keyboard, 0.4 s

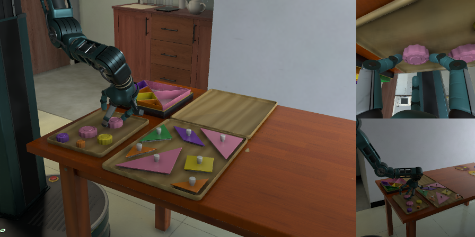R -202 495 1135, -38 85 36, -91 -26 -33, 66, tips 0 -41 152, 37 21 153, -35 20 153. Base. Camera 530, 1 40 92, 100 -4 0

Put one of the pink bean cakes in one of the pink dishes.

> r9 x22 thumb 0 7 -1 index -7 -4 -2 middle 9 -5 -2
